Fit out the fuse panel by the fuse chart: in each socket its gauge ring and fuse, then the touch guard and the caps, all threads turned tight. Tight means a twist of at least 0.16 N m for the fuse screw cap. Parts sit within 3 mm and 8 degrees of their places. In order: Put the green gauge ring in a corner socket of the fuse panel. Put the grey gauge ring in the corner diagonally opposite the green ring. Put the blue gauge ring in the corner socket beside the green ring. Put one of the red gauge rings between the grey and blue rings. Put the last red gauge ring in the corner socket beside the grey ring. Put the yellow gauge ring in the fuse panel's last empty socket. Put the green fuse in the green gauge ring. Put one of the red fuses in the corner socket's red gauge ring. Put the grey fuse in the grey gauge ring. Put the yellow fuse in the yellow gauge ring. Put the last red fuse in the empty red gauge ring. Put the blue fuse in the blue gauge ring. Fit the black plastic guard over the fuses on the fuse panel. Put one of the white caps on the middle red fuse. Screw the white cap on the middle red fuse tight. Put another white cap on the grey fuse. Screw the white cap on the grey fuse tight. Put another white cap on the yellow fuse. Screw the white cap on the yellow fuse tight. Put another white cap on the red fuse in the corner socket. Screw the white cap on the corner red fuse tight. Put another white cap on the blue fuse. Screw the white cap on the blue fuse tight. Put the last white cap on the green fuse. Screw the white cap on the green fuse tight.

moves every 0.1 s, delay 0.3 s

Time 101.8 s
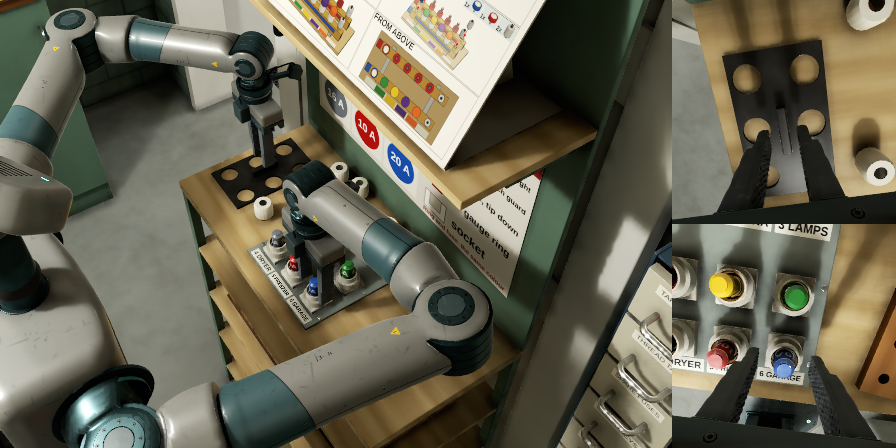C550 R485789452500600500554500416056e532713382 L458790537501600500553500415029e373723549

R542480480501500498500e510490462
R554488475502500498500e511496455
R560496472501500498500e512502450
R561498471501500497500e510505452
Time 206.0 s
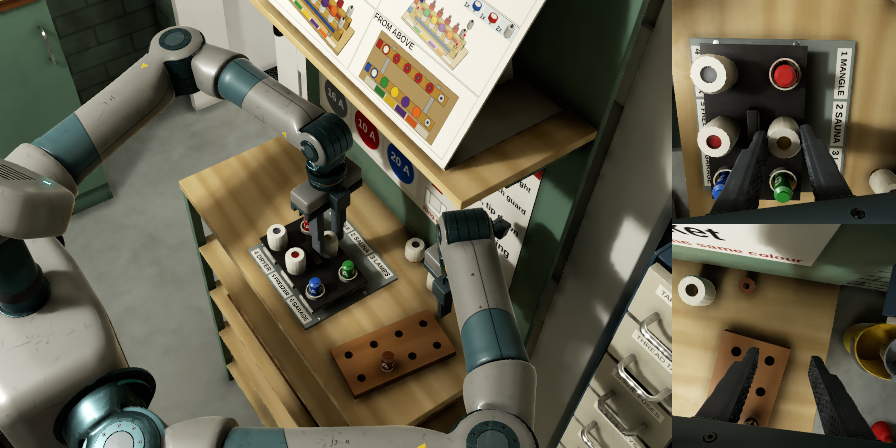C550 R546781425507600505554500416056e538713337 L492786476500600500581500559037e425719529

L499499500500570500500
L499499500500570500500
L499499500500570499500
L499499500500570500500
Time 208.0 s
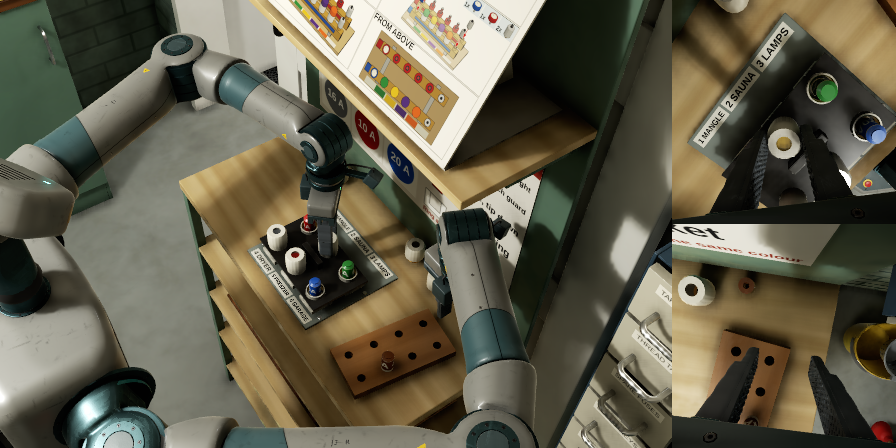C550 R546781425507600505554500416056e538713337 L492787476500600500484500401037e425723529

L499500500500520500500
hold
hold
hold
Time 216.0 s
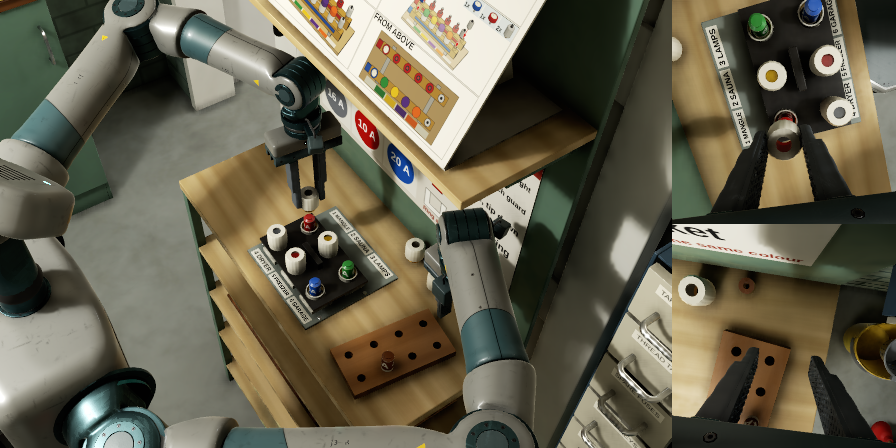C550 R546781425507600505554500416056e538713337 L482773491503600494410500456036e407706538

L499514499
L499520499
L499521500
L499522500
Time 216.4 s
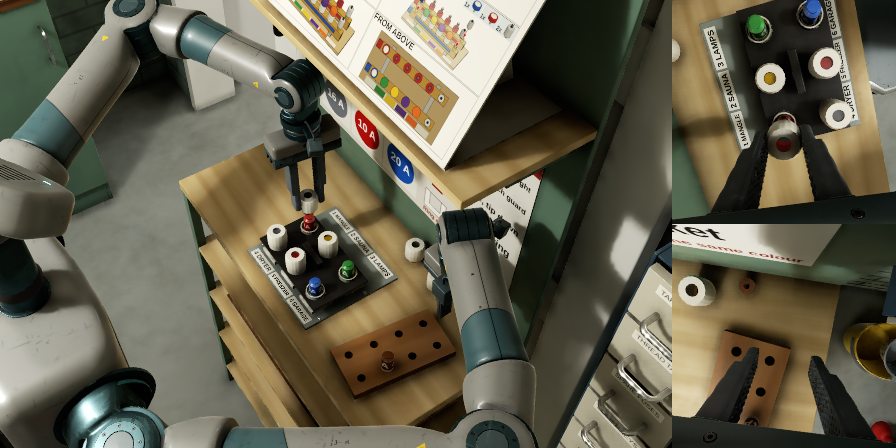C550 R546781425507600505554500416056e538713337 L482774490503600494410500455036e407706538

L499521500
L499517499
L499513500500504500500
L499507500500522500500
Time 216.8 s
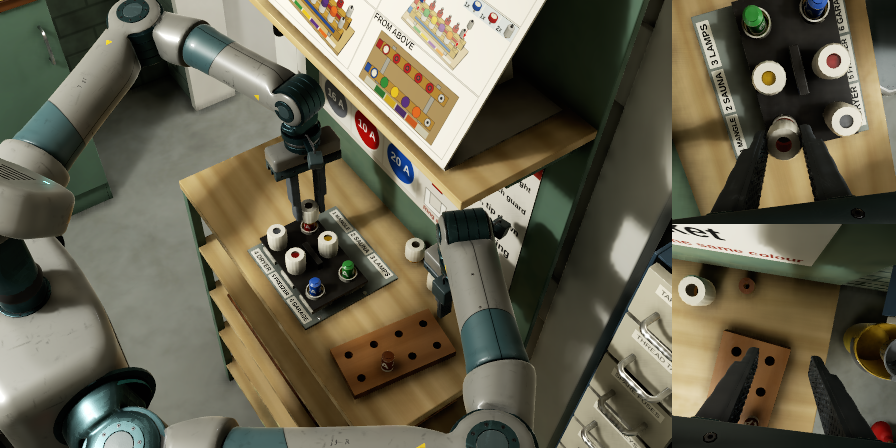C550 R546781425507600505554500416056e538713337 L483782490503600494411500455036e407710538

L499503500500543500500
L499502499500560500500
L499502499500567500500e510506496
L498502499500570499500
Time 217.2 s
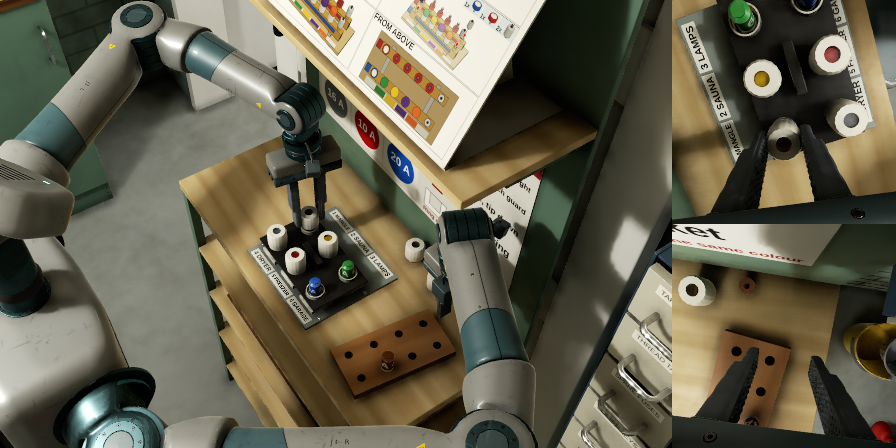C550 R546781425507600505554500416056e538713337 L482786490502600493403500475036e408713539

L498502500500571499500
L498502500500571500500
L499502500500571500500
L499502500500571499500
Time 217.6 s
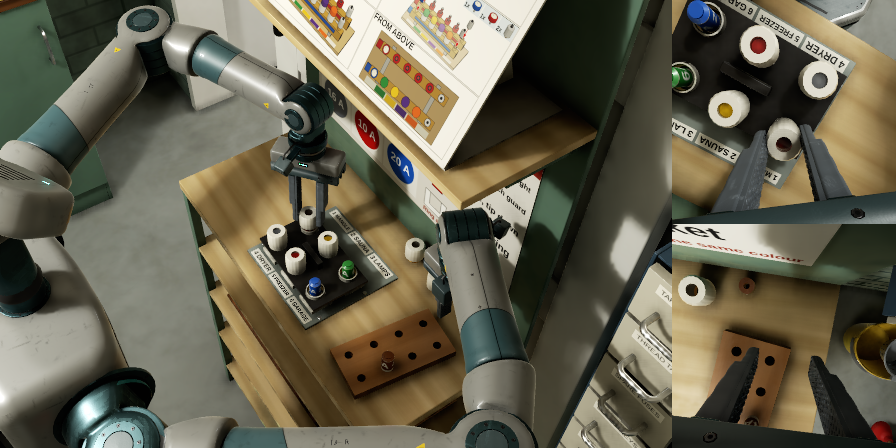C550 R546781425507600505554500416056e538713337 L482786490496600494415500553036e411715537

L499502500500571499500
L499502500500571499500e506503497
L499502501500571500500
L499502501501570500500
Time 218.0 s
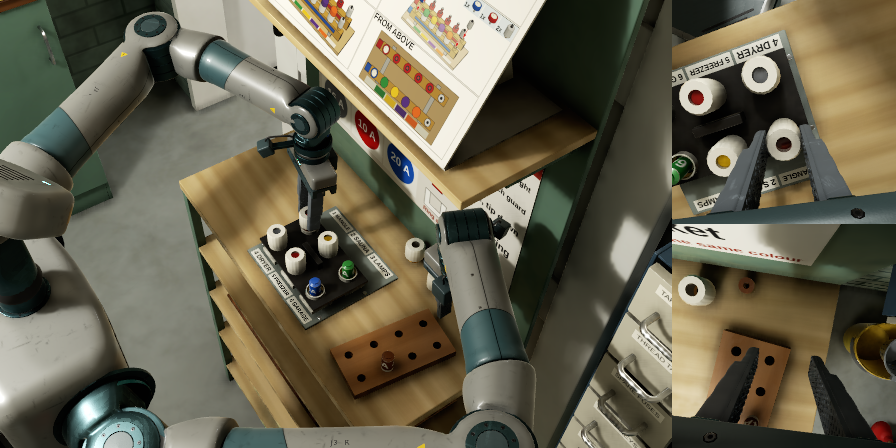C550 R546781425507600505554500416056e538713337 L482786491493600498472500596036e414717536

L499502501501570500500
L499502501500571500500
L500502501500571500500
L500502500500571500500e497503502
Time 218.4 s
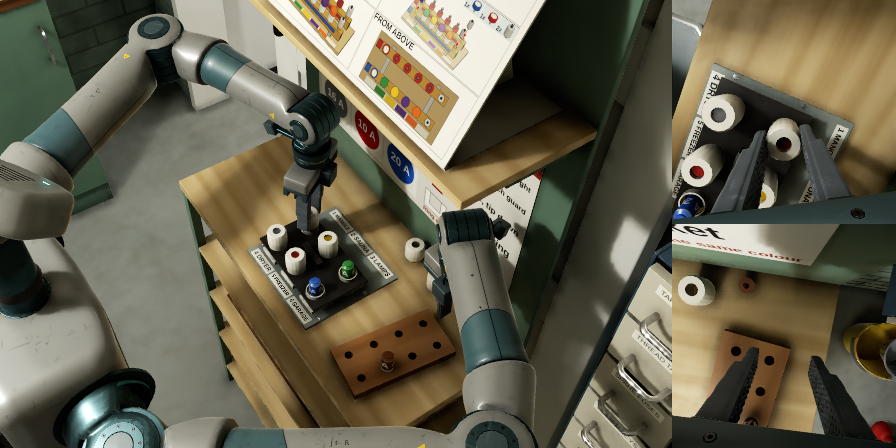C550 R546781425507600505554500416056e538713337 L482786491495600504560500580036e415718535

L500502500501571499500
L500502500501571499500
L500502500500571500500
L500502500500571500500
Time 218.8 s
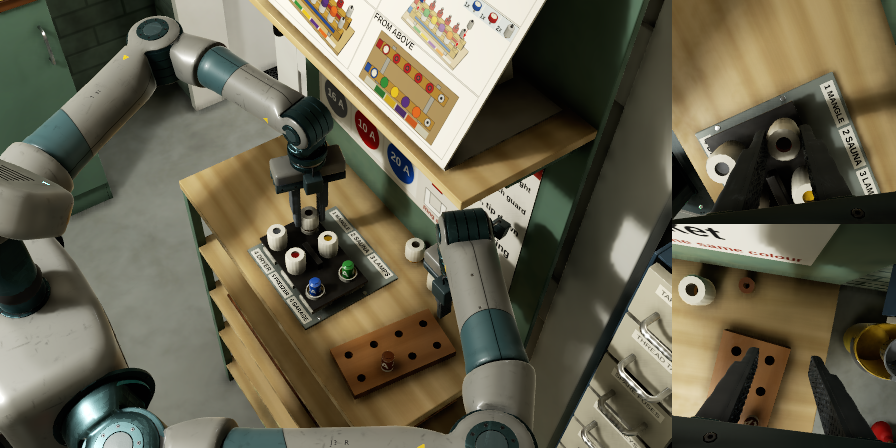C550 R546781425507600505554500416056e538713337 L482786491499600507600500508036e414718536

L500502500500570500500e491504505
L500502500500569500500
L500502499500567500500
L500502500500550499500
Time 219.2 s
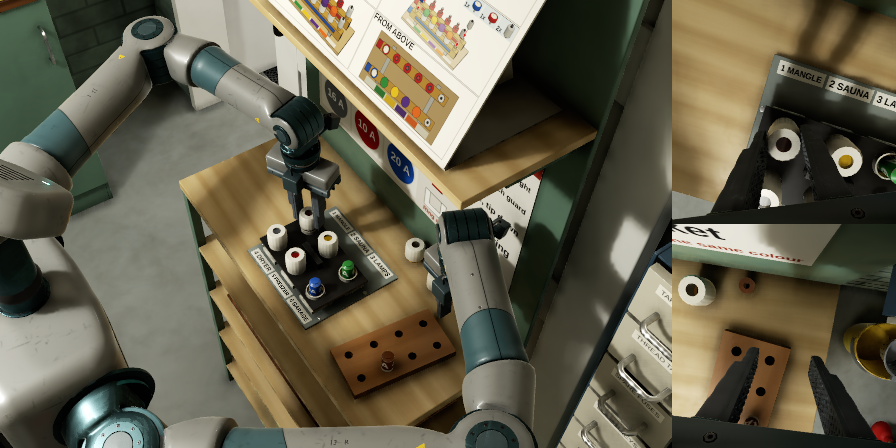C550 R546781425507600505554500416056e538713337 L482786491505600505573500432036e411720538

L500502500500529499500
hold
hold
hold
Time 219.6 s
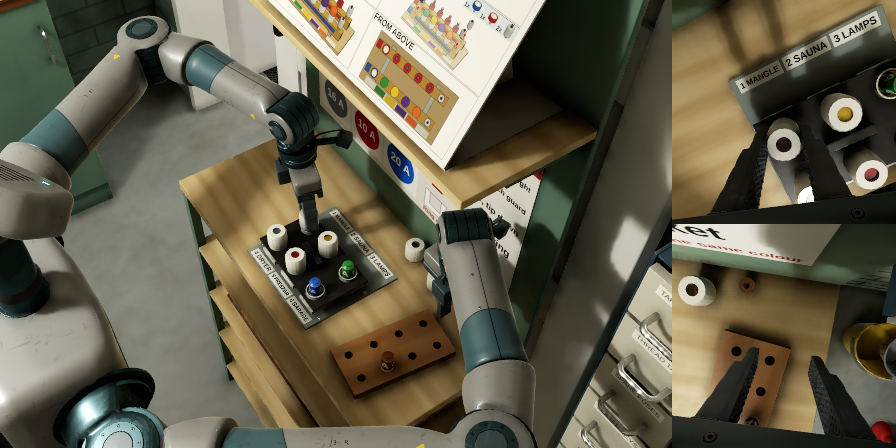C550 R546781425507600505554500416056e538713337 L482786491507600501522500403036e409721539

hold
L500502500500500500511
hold
hold
L499499499
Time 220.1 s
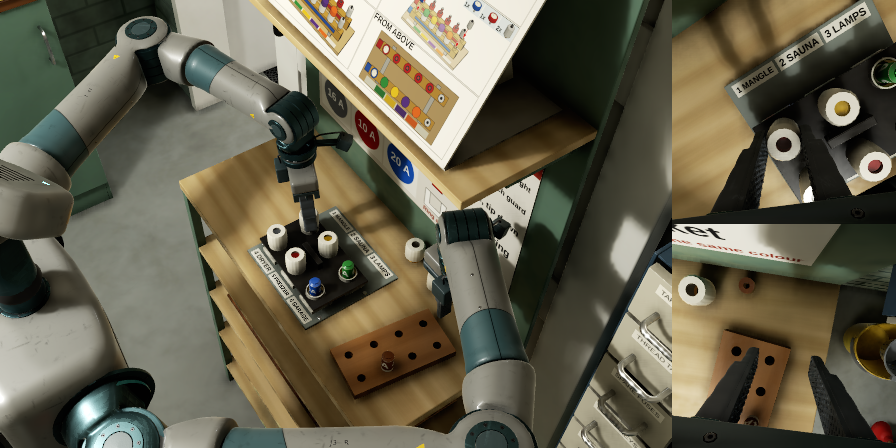C550 R546781425507600505554500416056e538713337 L482786491507600501517500401036e409721539

L498498499500491499500
L498498499498470499500
L499498500497449500500
L499498500496436500500e502497499
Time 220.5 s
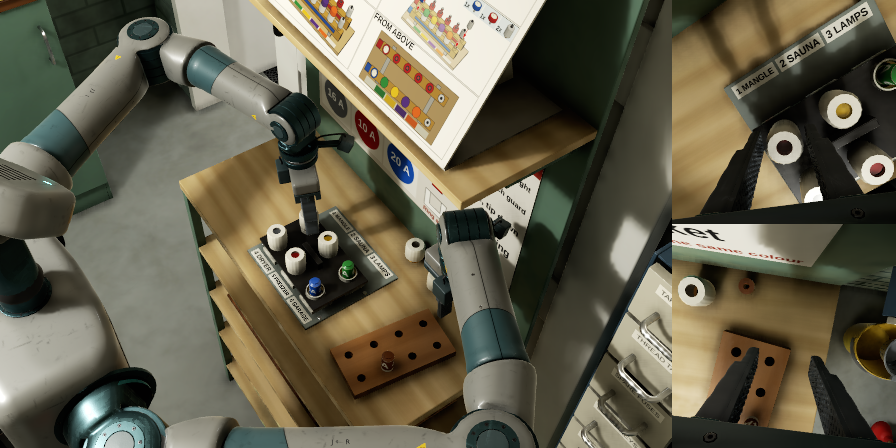C550 R546781425507600505554500416056e538713337 L483787491507600501517500402047e409721539

L499497499495432500500
L499497499495430500500
L498497499495430500500
L498498500496430500500
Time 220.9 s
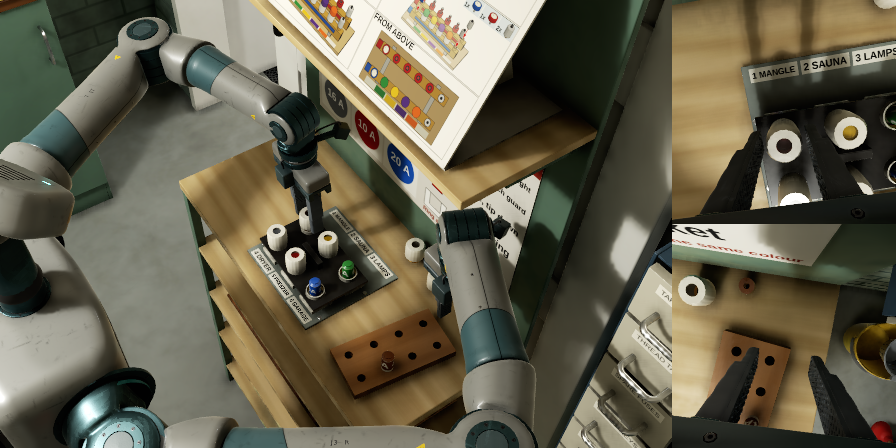C550 R546781425507600505554500416056e538713337 L483787491506600501568497427047e409720539

L498498500496430500500e503497498
L499499500496430500500
L499499499496430500500
L499499499497430500500
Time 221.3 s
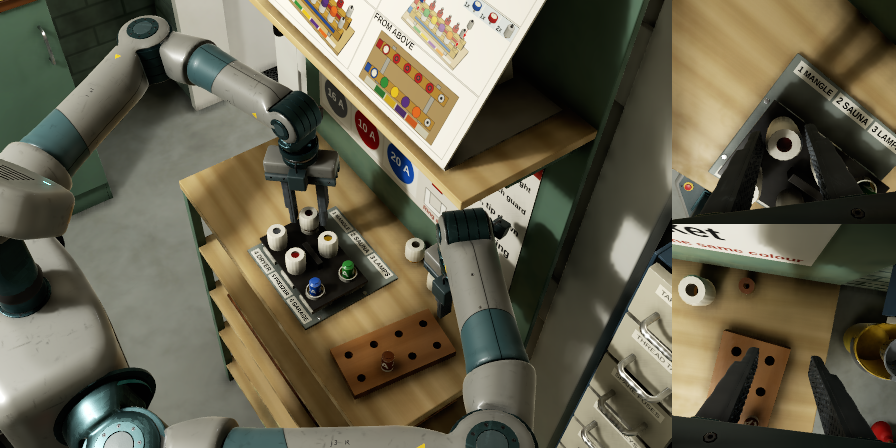C550 R546781425507600505554500416056e538713337 L482786491505600501599495491047e409720539

L499499500497430500500e503496498
L499499500497430500500
L499499500497430500500
L499499499497430501500
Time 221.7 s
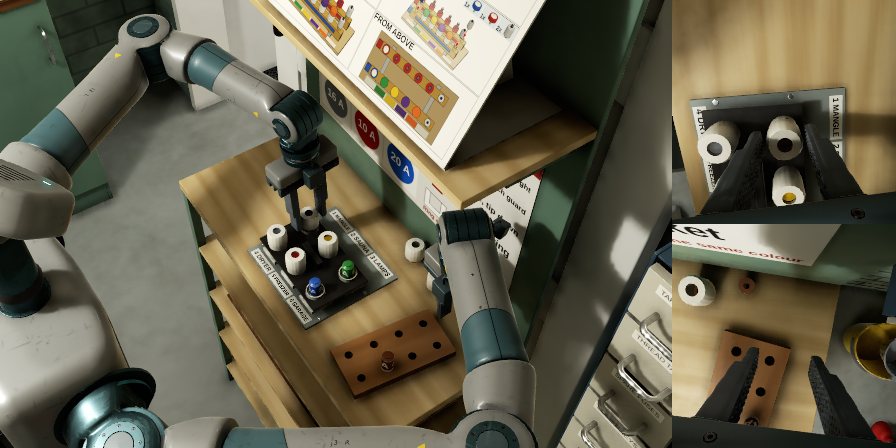C550 R546781425507600505554500416056e538713337 L482786490504600501566497575047e410719538

L499499500498430501500
L499499500498430501500
L499499500499430500500e503495498
L499499500499430500500
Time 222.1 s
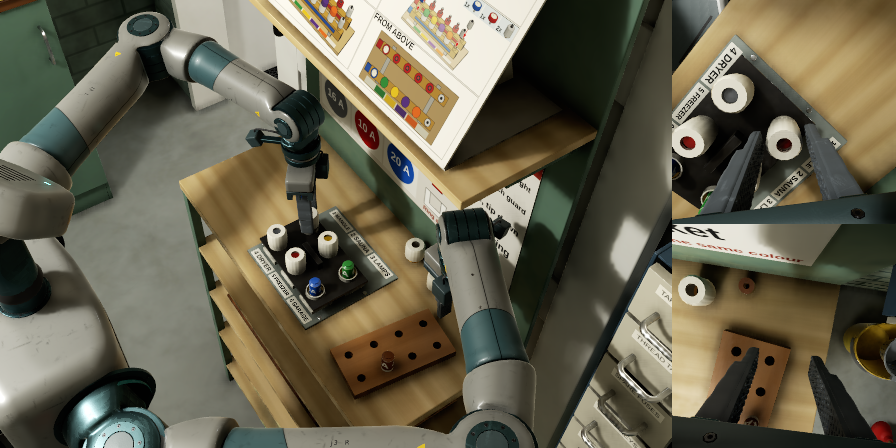C550 R546781425507600505554500416056e538713337 L482786490503600500488500599047e410718538

L499499500499430500500
L499499500499430501500
L499500500499430501500e503495498
L499500499499430501500
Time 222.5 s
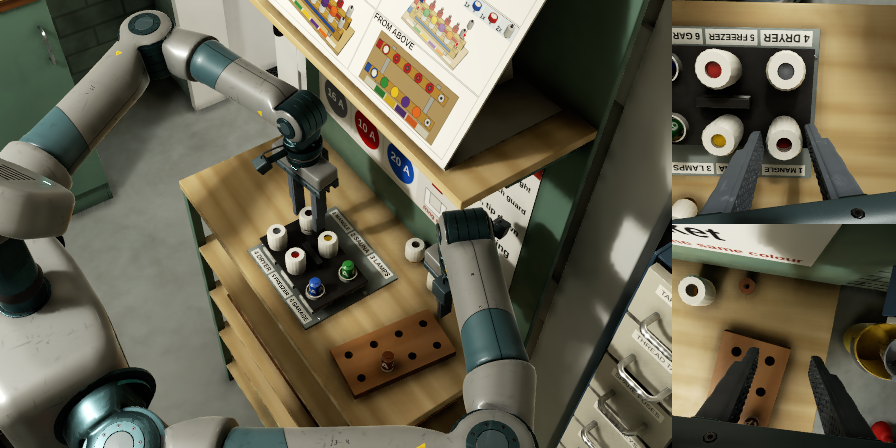C550 R546781425507600505554500416056e538713337 L482786491502600501419501558047e411716538

L499499499499438500500
L499499499499460500500
L499499500500481500500
hold
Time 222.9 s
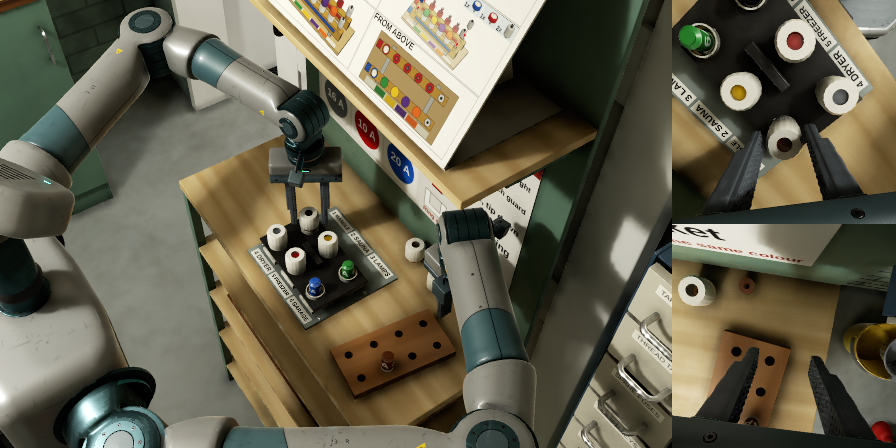C550 R546781425507600505554500416056e538713337 L482786491500600500401500489047e411715537

hold
hold
L499499500500500500460
L498499500500500500460
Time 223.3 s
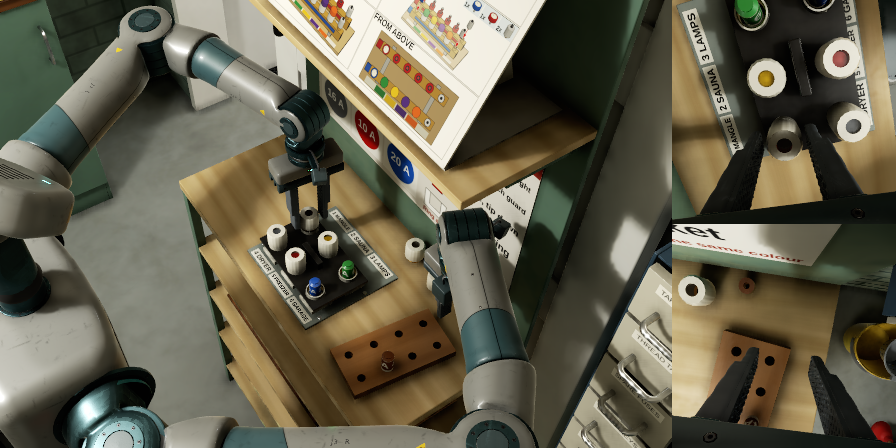C550 R546781425507600505554500416056e538713337 L483786491500600500411500455047e411714537

L499499500500500500490
L499499500500500500490
L499499500500502500490
L499499500500519500500
L499499500500541500500
L499499500500559500500
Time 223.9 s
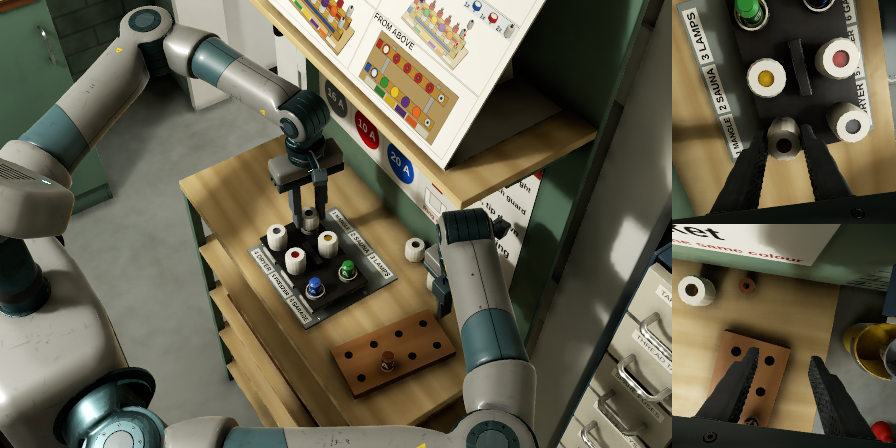C550 R546781425507600505554500416056e538713337 L482786490500600500411500455037e411714537

L499499500500567500500e501505500
L499499500500570500500
L499499500500570500500
L499499500500570500500
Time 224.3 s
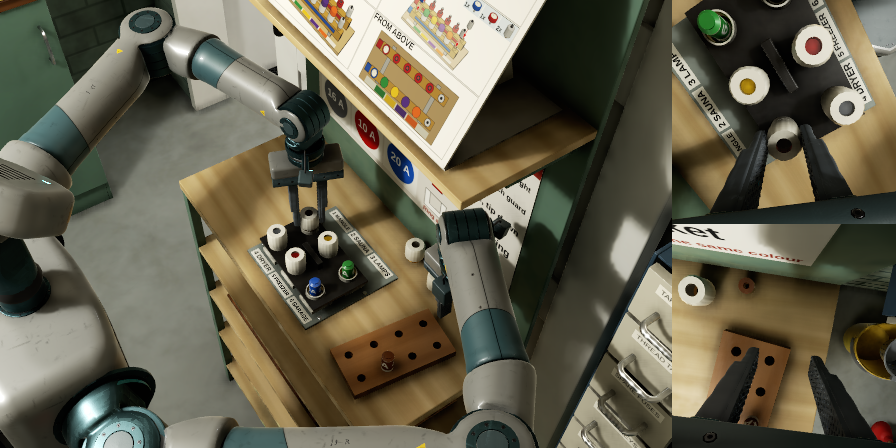C550 R546781425507600505554500416056e538713337 L482786490500600500400500492037e411716537

L499499500500570500500
L500499500500570500500e503505499
L500499500501570500500
L500499500501570500500
